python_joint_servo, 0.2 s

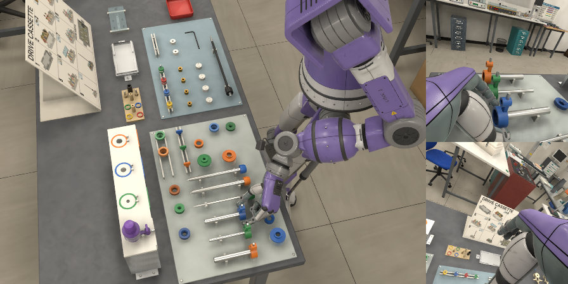R joints 119 24 -77 123 -100 103 -84, 355 3 480, 0 0 -100, 100 0 0, 96, tips 15 -12 123, 21 106 124, 4 106 125, -13 107 122. L joints -37 10 2 113 -54 -60 158, 167 392 20, 67 24 -71, 34 -94 0, 23, tips 15 -20 124, 15 -73 125, 6 -43 74, -10 -40 66. Torso joints 532. Base. Camera 191 944 1141, 6 -57 -82, -99 -11 0
right.servo_j([2.084, 0.425, -1.353, 2.149, -1.745, 1.793, -1.467])
right.gripper.move(0.096)
right.move_thumb(0.015, -0.012, 0.123)
right.move_index(0.021, 0.106, 0.124)
right.move_middle(0.004, 0.106, 0.125)
right.move_ring(-0.013, 0.107, 0.122)
left.servo_j([-0.644, 0.171, 0.039, 1.971, -0.936, -1.051, 2.759])
left.gripper.move(0.023)
left.move_thumb(0.015, -0.020, 0.124)
left.move_index(0.015, -0.073, 0.125)
left.move_middle(0.006, -0.043, 0.074)
left.move_ring(-0.010, -0.040, 0.066)
torso.move(0.532)
base.move(0.000, 0.000, 0.000)

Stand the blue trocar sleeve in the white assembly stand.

left.servo_j([-0.643, 0.171, 0.039, 1.972, -0.934, -1.052, 2.756])
left.gripper.move(0.022)
left.move_thumb(0.015, -0.023, 0.124)
left.move_index(0.015, -0.071, 0.125)
left.move_ring(-0.010, -0.041, 0.066)
